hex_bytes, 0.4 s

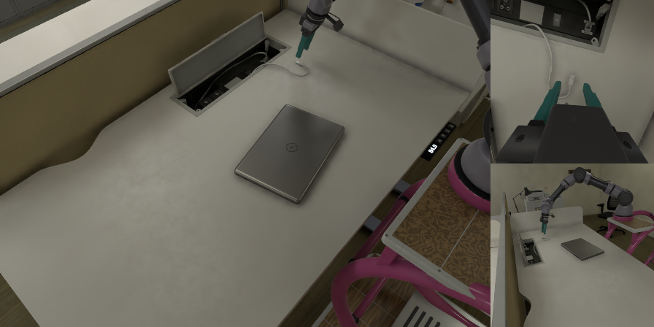R 189 857 1174, -17 98 12, 56 0 83, 44. Camera 922, -1 79 62, 100 2 0

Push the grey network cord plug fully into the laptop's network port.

79E7EC9377C07FA94D98D
